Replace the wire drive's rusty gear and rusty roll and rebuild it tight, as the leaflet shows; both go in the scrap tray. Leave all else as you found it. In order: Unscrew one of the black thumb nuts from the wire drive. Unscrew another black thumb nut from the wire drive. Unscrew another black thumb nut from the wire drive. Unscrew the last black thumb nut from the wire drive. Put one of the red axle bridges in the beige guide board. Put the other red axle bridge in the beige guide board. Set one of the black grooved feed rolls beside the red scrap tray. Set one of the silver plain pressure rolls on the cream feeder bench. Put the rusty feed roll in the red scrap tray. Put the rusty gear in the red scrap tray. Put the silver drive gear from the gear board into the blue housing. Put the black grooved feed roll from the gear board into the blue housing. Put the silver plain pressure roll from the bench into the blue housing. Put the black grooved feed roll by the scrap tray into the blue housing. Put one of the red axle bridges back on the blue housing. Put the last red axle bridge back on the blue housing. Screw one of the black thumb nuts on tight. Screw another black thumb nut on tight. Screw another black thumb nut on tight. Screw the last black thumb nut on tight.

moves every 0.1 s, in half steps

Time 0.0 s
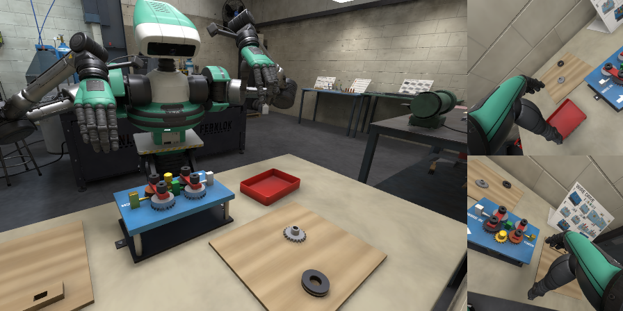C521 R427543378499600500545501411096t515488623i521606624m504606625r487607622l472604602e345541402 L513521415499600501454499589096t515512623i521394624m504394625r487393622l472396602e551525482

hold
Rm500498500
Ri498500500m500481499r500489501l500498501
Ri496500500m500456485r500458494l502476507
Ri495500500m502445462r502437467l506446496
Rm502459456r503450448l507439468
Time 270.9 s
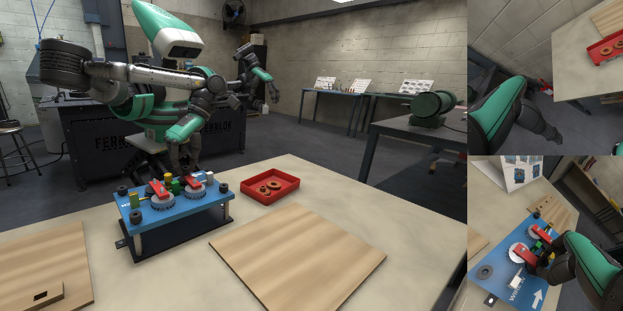C521 R470563381501600500425501434009t515530624i516562625m507545562r489543555l478542551e406503386 L533534506500600500416500554096t515512623i521394624m504394625r487393622l472396602e518523596

hold
R500498500502492502500t503515496i502485496
R502498500502480500500t501505499i501495499
R502498498500448500500t500499500i500501500
R500500498500414500500t499499500
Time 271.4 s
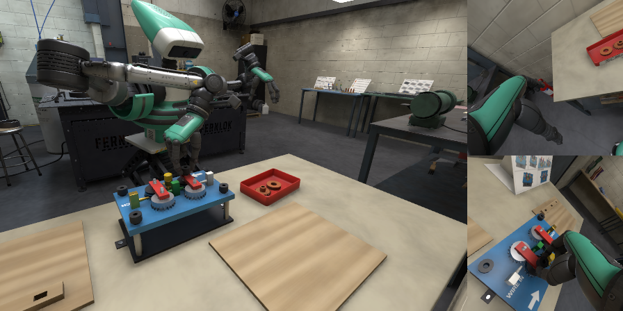C521 R470562381500600501438501422011t516529624i515564626m507545562r489543555l478542551e404504385 L533534506500600500416500554096t515512623i521394624m504394625r487393622l472396602e518523596

R500500500500396500500t500498500i500501500
R498500500500394500500t499498500i500502500e402538503
R498500500500394500500t499496500i500504500
R498500502500394500500t500497500
R498500500500392500500m500499503r500499502l500499501
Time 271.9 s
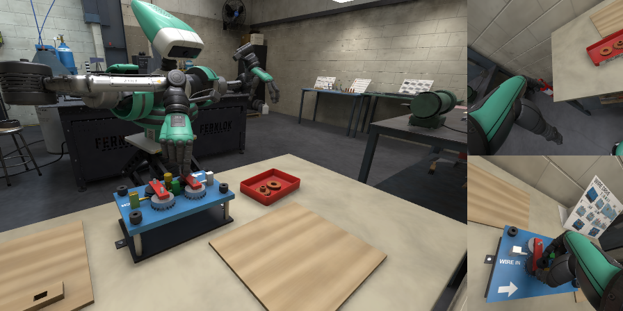C521 R470563381499600501529502404017t515525624i515568626m507545562r489543555l478542551e379516387 L532534506500600500416500554096t515512623i521394624m504394625r487393622l472396602e518523596

R500500500500392498500m500499507r501496504l501497503
R498500500502394498500i500501500m500498507r500499505l501497505
R498500498502394498500m500499507r500499503e455546527
R500500498502392498500m499500505r500501505l501500505
R500500500502392498500
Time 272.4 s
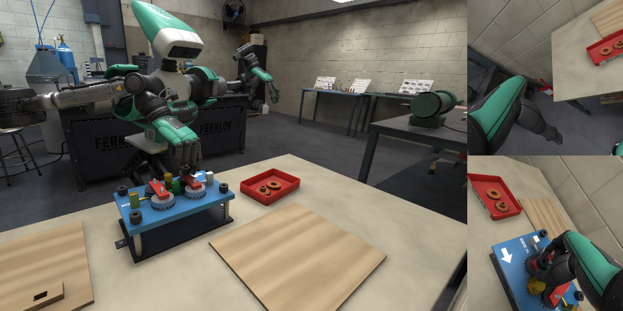C521 R470563380499600500596501472017t515524624i515570626m507543572r490541561l479539556e364529393 L532534506500600500416500554096t515512623i521394624m504394625r487393622l472396602e519523596

R500500500502394500500
R500500500502394500500m500500501r500500502l500500502
R502498500504394500500
R502498500504392500500r500499501
R502498500502392500500r500499501e582446475
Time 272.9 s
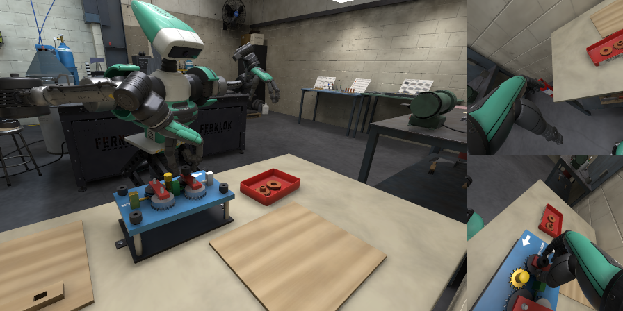C521 R470562380500600499583501556017t516524624i515570626m506543574r490541565l479539560e375521388 L532534506500600500416500554096t515512623i521394624m504394625r487393622l472396602e519523596

R502498500502394500500
R500498500502394500500
R500500502502392502500e599466489
R500500502500392502500
R500498502500394502500e587474502
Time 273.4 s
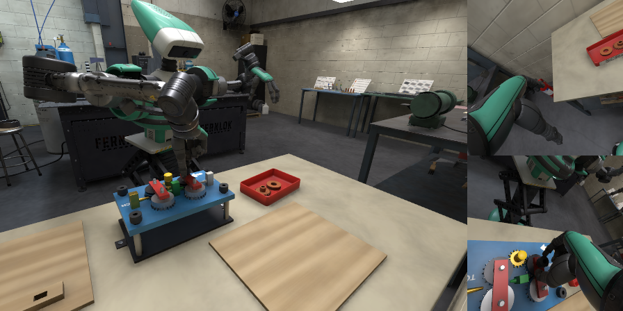C521 R470562380502600500489500599017t516524624i515570626m506543574r490540566l479539560e399511384 L532534506500600500416500554096t515512623i521394624m504394625r487393622l472396602e518523596

R500500502500394502500
R500498500498394502500e563486507
R500498502498392502500e552468514
R500500502498400502500e540458518
R498500500498438502500
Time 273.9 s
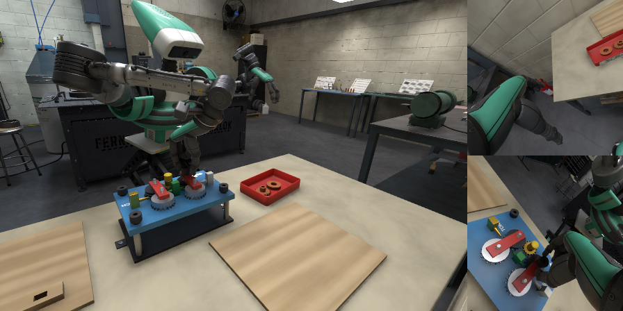C521 R470563381502600501412501548017t516524624i515570626m506543574r490540566l479539560e414504386 L532534506500600500416500554096t515512623i521394624m504394625r487393622l472396602e519523596

R500498500500476502500
hold
hold
Rt500503500i500496500
Rt500505500i500494500
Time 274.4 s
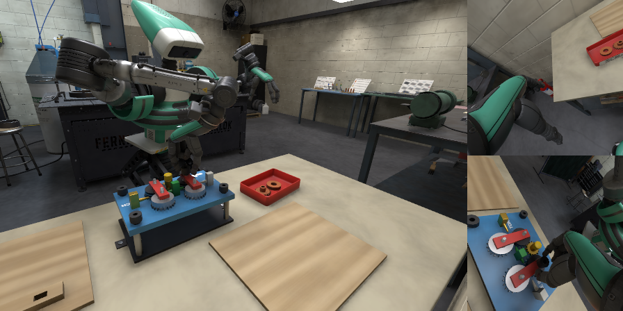C521 R470562380501600501408500539017t516525624i516569626m506543574r490540566l479539560e415503387 L532534506500600500416500554096t515512623i521394624m504394625r487393622l472396602e519523596

Ri500494500
Rt499504500i500494500
Rt499504500i499499499
Rt499500500i500496499
Rt501507498i501489497m500501499r500500499l500500499
Rt502514496i503482495m500500497r500500497l501500497
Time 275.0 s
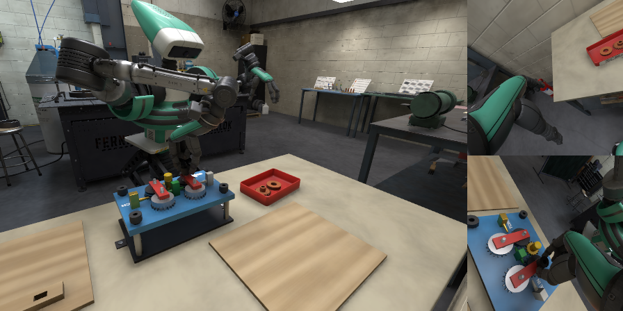C521 R470562381501600501408500539009t515530624i515564626m506544573r490540565l479539559e415503387 L532534506500600500416500554096t515512623i521394624m504394625r487393622l472396602e519523596

R500498500t502519493i504478492m500500497
Rm500500497r500500497l501500497
Rt502519493i503479492m500500497r500500497l501500497
Rt502519494m500500497
Rm500500497r500500497l500500498
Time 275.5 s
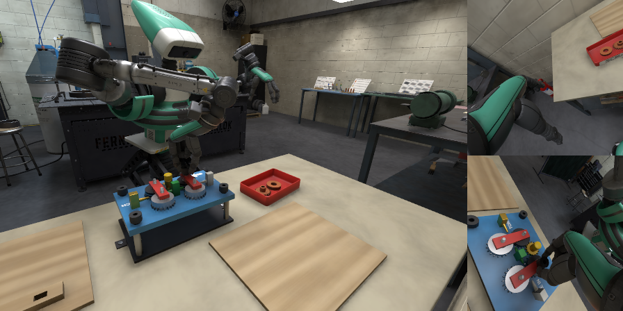C521 R470562381501600501408500539008t515530624i515563626m506544568r490540561l480539555e415503387 L532534506500600500416500554096t515512623i521394624m504394625r487393622l472396602e519523596

R500498500498508500500m500500497l500500498e500494502
R500498500498544500500m500500497r500501497l500500498e492500499
R500498500500584500500
R500500498500604498500m500500497l500501499e459514491
R500500498500608498500m500501498r499501498l500501499
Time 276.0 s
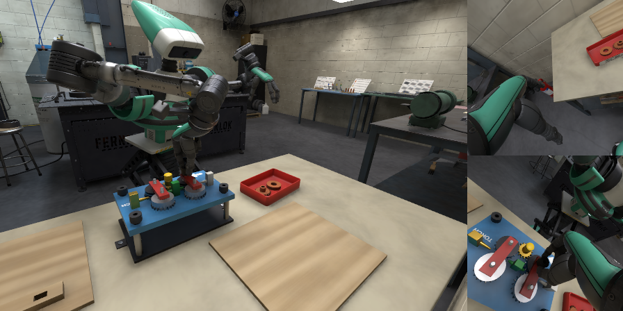C521 R470563380501600500447501585008t515531624i515563626m506544564r490541558l479540552e411504386 L532534506500600500416500554096t515512623i521394624m504394625r487393622l472396602e519523596

R500498500500608500500e426534488
R500498500502608500500
R500498498500608498500t503519494m500501499r500502499l500501499
R500498498500608498500
R500498498500608498500
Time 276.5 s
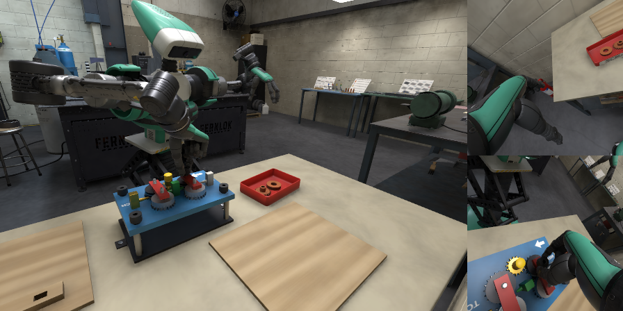C521 R470563380499600500542500591009t516531624i515563626m506545562r490543556l478541551e389513385 L532534506500600500416500554096t515512623i521394624m504394625r487393622l472396602e519523596

R500500498500608498500
R498500498500608498500
R498500500498608498500
R498500500498608498500
R498500500498608498500
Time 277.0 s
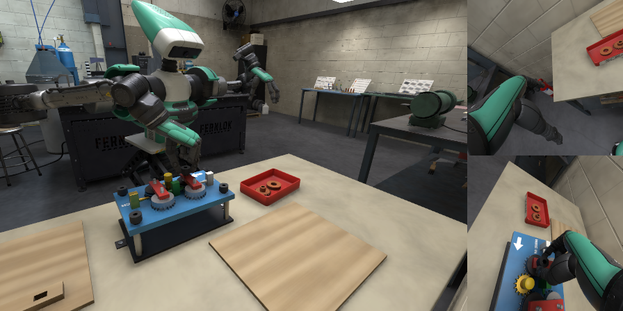C521 R470563380499600501597500524009t516531624i515563625m506545562r490543556l478541551e368526391 L532534506500600500416500554096t515512623i521394624m504394625r487393622l472396602e519523596

R498500500498608500500
R500500500498608500500
R500500500498608500500
R498500500498608500500
R500500500498608500500
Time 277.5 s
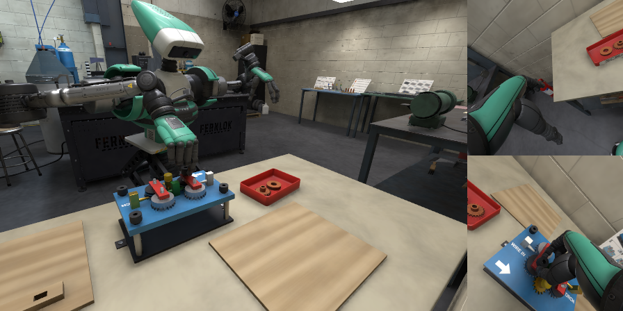C521 R470563380500600502566501425009t516530624i515563625m506545562r490543556l478541551e367526391 L532534506500600500416500554096t515512623i521394624m504394625r487393622l472396602e519523596

R500498500498608502500e581438467 Le502500500
R500498500498608502500
R498498500498610502500e604426478
R500500502498608502500e607432488
R500498500498608504500t501520493l500501500
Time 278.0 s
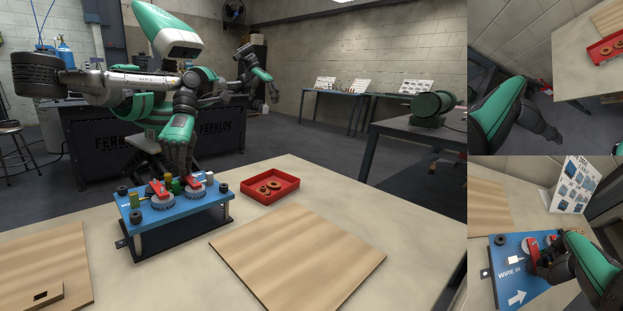C521 R470563380501600502473502404009t516530624i515562625m506545562r490543556l478541551e391510385 L532534506500600500416500554096t515512623i521394624m504394625r487393622l472396602e519524596

R500498500500608504500e597464501
R500498500500600502500
R500498500498564502500
R500498502500524502500
hold
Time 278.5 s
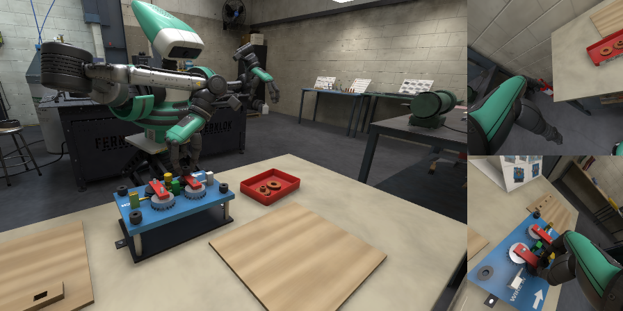C521 R470563380501600501424501435009t514530624i515562625m506545562r490543556l478542551e407505385 L533534506500600500416500554096t515512623i521394624m504394625r487393622l472396602e519524596

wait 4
R500496502
hold
hold
R500496502500494500500t503515495i503484495e498492502
R500496502500482500500t501505499i501495499
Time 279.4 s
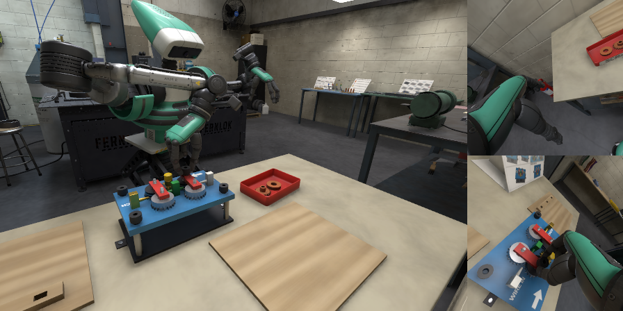C521 R470563381500600501427501432009t515530624i515563626m506545562r490543556l478542551e407505385 L532534505500600500416500554096t515512623i521394624m504394625r487393622l472396602e519524596

R500498500500448500500t500499500i500501500
R498498500500414500500t499498500
R498498500500396500500t499498500i500501500e415524499
R498500500500394500500t499498500i500501500
R498500500500394498500t500495500i500504500m500500502r500499501l500499501
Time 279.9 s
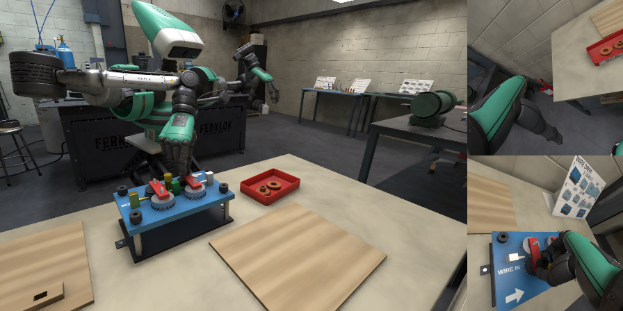C521 R470562381499600502500502400014t515527624i515566626m506545562r490543556l478542551e390509385 L532534506500600500416500554096t515512623i521394624m504394625r487393622l472396602e519524596

R500500500500394498500t500497500m500497504r500499502
R500500500500394500500m500499505r500498506l501498505
R498500500500394500500m500500506r500499504l501499503
R498500500502394498500m500500506r500499506l501499506
R498500500502392498500m500500505r500499505
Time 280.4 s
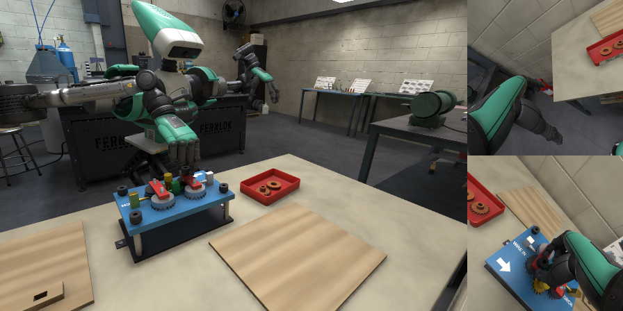C521 R470562381499600501583502445017t515524624i515570626m507544571r490541563l479540557e367526391 L532534506500600500416500554096t515512623i521394624m504394625r487393622l472396602e519524596

R500500498502392498500m500499504r500498503l500499504
R500500498502394498500m500500502r500500502
R500500498502394500500m500500502r500500501
R500500498502394500500
R500500500504394500500
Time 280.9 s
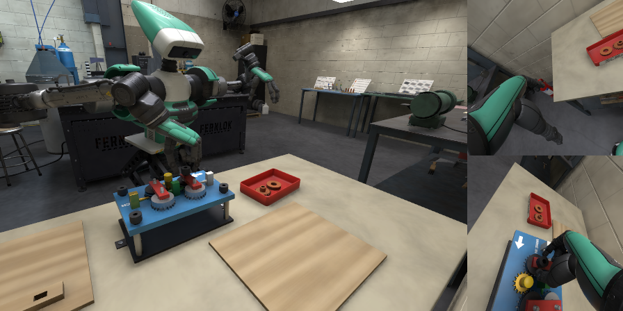C521 R470562380499600499596501529017t515524624i515570626m507543574r490540566l478539560e368526391 L532534506500600500416500554096t515512623i521394624m504394625r487393622l472396602e519524596

R502500502504394500500e569452472
R502498500502392500500
R502498500502392500500e594448477
R500502502502394502500
R502498500500394502500e599466489
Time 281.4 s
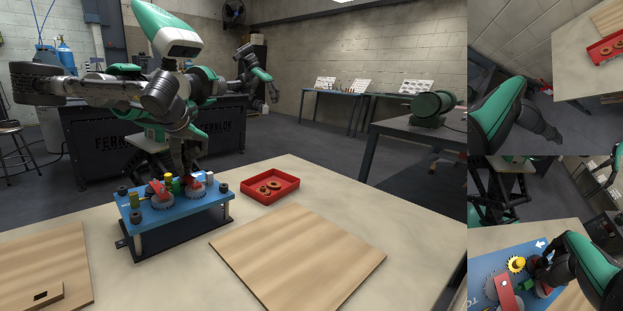C521 R470562380501600500519500598017t515524624i515570626m507543574r490540566l478539560e389514384 L532534506500600500416500554096t515512623i521394624m504394625r487393622l472396602e518523596

R500500502500392502500
R500500502500392502500e587476502
R500500500500394502500
R500498500498394502500e563486507
R500498502498394502500e552468514
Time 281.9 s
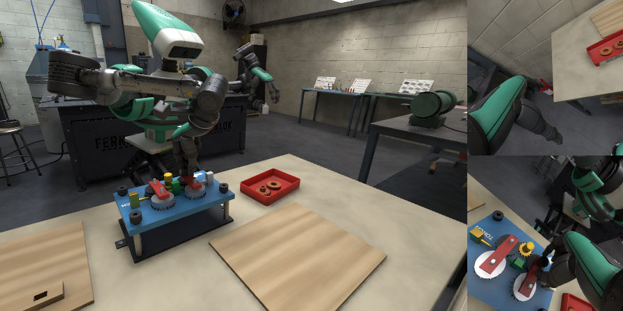C521 R470562380502600501436501577017t515524624i515570626m507543574r490540566l478539560e410509385 L533534506500600500416500554096t515512623i521394624m504394625r487393622l472396602e519524596

R498498502498400502500e540452520 Le496496502
R498500500498436502500
R500498500500476502500
hold
hold
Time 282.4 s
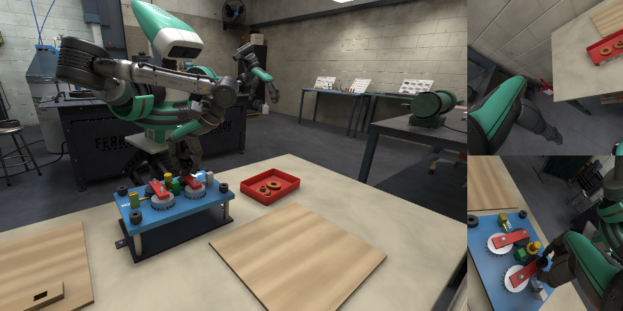C521 R470562381501600501408500539017t515524624i515570626m507543574r490540566l478539560e415503387 L532534506500600500416500554096t515512623i521394624m504394625r487393622l472396602e518523596

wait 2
Rt500505500i500493499
hold
Ri500494500
Rt500504500i499500500
Rt501503499i501496499
Rt501511497i502488496m500500497r500500498l501501498
Rt502517494i503481493r500500497
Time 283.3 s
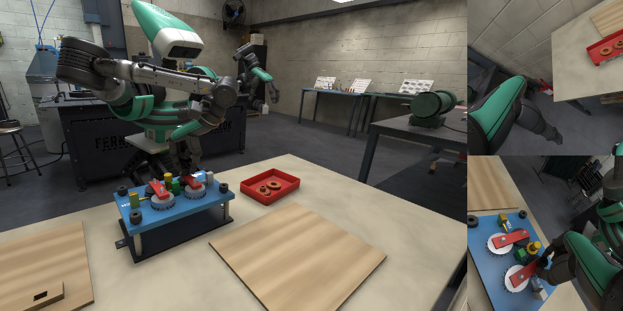C521 R470562381501600501408500539009t515530624i515564625m507543573r490540565l479539558e415503387 L532534506500600500416500554096t515512623i521394624m504394625r487393622l472396602e518523596

Rt502518494i503480493m500500497l501501497
Rt502518494m500500497r500500497
Rm500500497r500500497l500500498
Rm500500497r500500497l500500498
Rm500500497r500500497l500500498
hold
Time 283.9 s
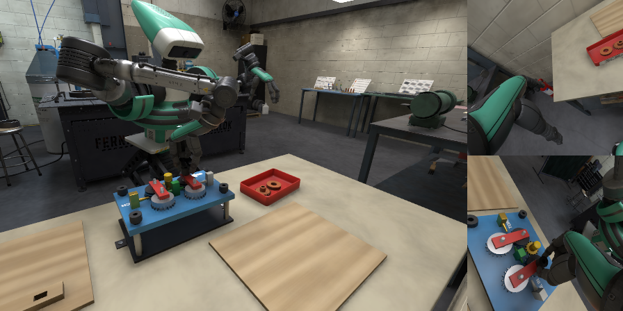C521 R470562381501600501408500539008t515531624i515563625m507544568r490540560l479540555e415503387 L532534506500600500416500554096t515512623i521394624m504394625r487393622l472396602e518523596

R500498498500524500500m500500497r500501497l500501498
R498498498498566500500e485506496
R498500498500596500500m500500497l500501498e467508494
R498498498500608500500
R500498498500610498500t504518494m500501498r499501499l500501498
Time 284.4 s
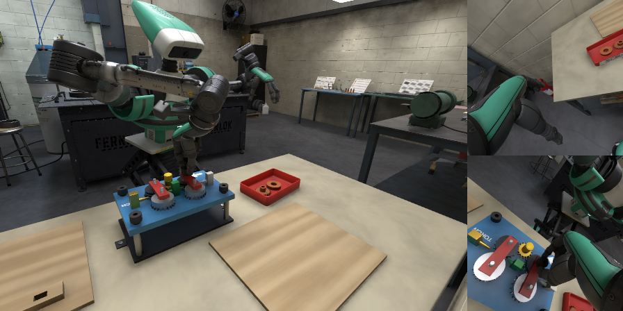C521 R470562381500600500446500584008t513531624i515563625m507544564r490541557l478541552e410505386 L533534506500600500416500554096t515512623i521394624m504394625r487393622l472396602e519523596

R498500500500608498500e418542487
R498498500502608498500
R498498498502610500500r500502499
R498498500500610500500
R498498500500610498500
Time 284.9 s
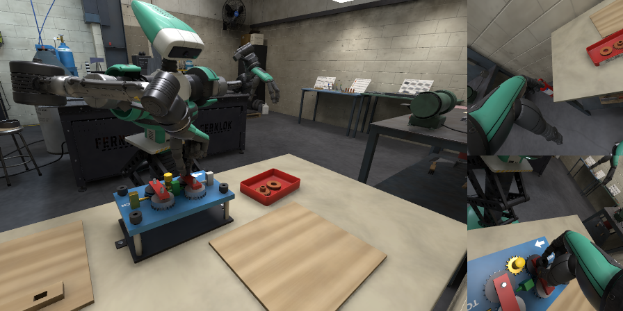C521 R470563380499600500541501591008t514531624i515563625m507545563r490543556l478542550e387515385 L533534506500600500416500554096t515512623i521394624m504394625r487393622l472396602e519523596

R498498500500610498500
R498500502502610498500
R498500502500608498500
R498498502500608498500
R498500502500610498500t505518495
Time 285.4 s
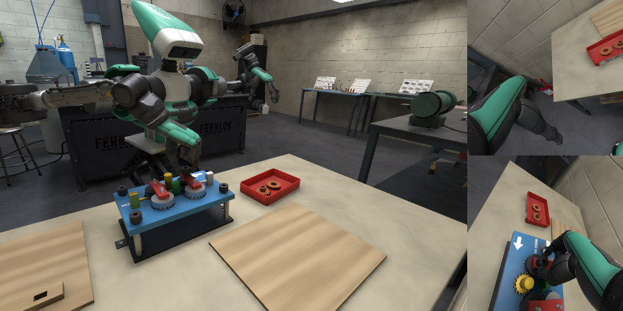C521 R470563380499600500599501515008t514531624i515563625m507545563r490543556l478542550e367527392 L532534506500600500416500554096t515512623i521394624m504394625r487393622l472396602e519523596

R498500502500610498500
R500498502500608500500
R500500504500608500500
R500500504498610500500
R500500504498610500500e571446468 Le502500500
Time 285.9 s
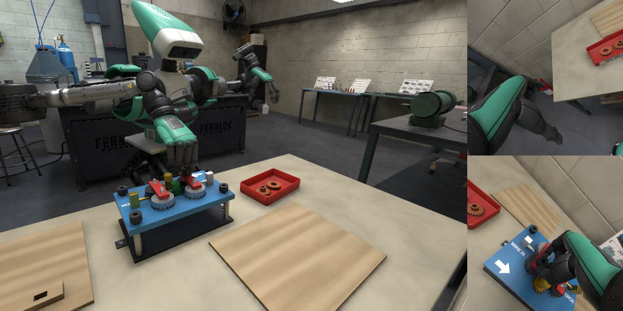C521 R469563380500600502566501425008t515531624i515563625m507545563r490543556l478542550e369525390 L532534506500600500416500554096t515512623i521394624m504394625r487393622l472396602e519523596

R502500502498610500500
R502498502498610500500e604424474
R502500502500608502500 Le498498504
R502498500500608502500e608438494
R502498502498610502500
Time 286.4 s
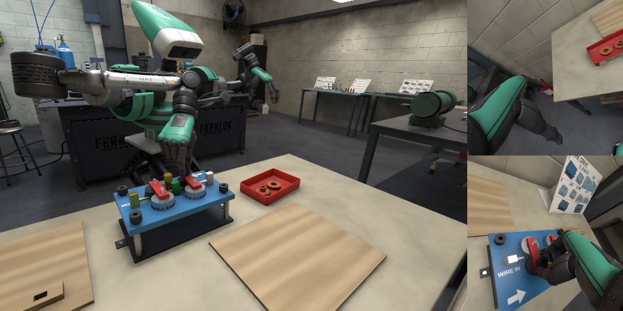C521 R470563381501600502474502404009t514530624i515563625m507545563r490543556l478542550e393508385 L532534506500600500416500554096t515512623i521394624m504394625r487393622l472396602e518523596

R502500500498610502500e593470504
R502498500500586502500
R502498500500542502500
R500498500500512500500
hold
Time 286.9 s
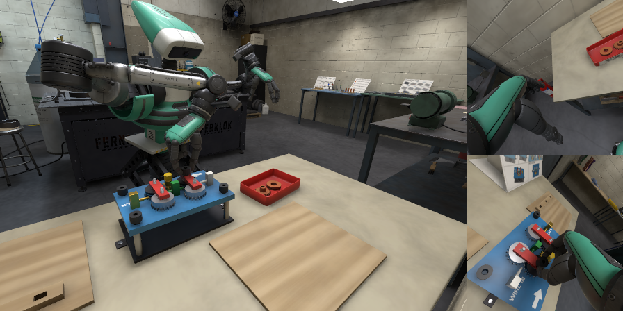C521 R470563381500600501425501434009t514530624i515563625m507545563r490543556l478542550e407504385 L532534506500600500416500554096t515512623i521394624m504394625r487393622l472396602e519523596

hold
R502500500500494500500t502510497i501491497
R502500500500480500500t499500500i500499500
R500498498500446500500t500499500i500501500
R500498498500414500500t500498500i500501500e435512497
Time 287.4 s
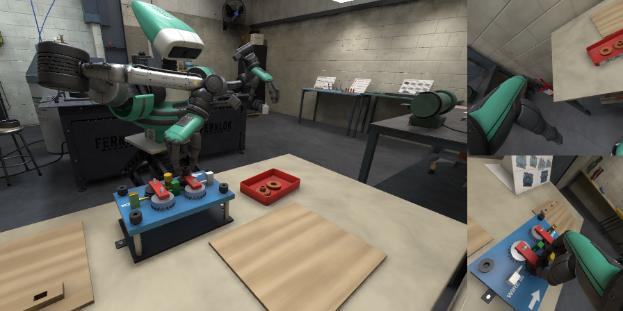C521 R470563381500600501438501422011t514529624i515565625m507545563r490543556l478542550e403505385 L533534506500600500416500554096t515512623i521394624m504394625r487393622l472396602e518523596

R498500500500398500500t500498500i500501500
R498500502500394500500t500497500i500502500
R498500500500392500500t500496500i500503500
R498500500500392500500m500499502r500499502l500499501
R500500500500392498500m500499506r500498504l500499503
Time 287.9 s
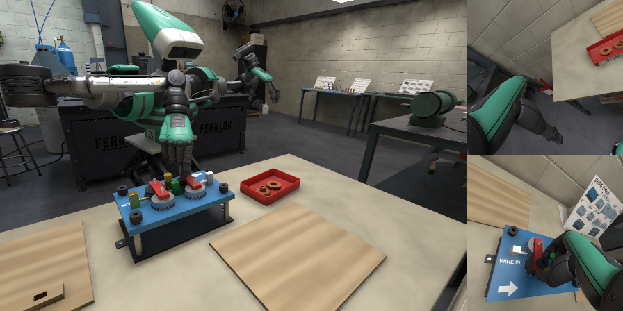C521 R470563380499600502520502402016t514525624i515568625m507545563r490543556l478542550e379517387 L532534506500600500416500554096t515512623i521394624m504394625r487393622l472396602e518523596

R500500500500394498500t501500500i500501500m500498507r500497505l501498506
R498500500500394498500m499499507r500499506l501499504
R498500500502392498500m499500503l501498503
R500500500502392498500m500500502r500501503l501499503
R500498500502394498500m500500502r500500502
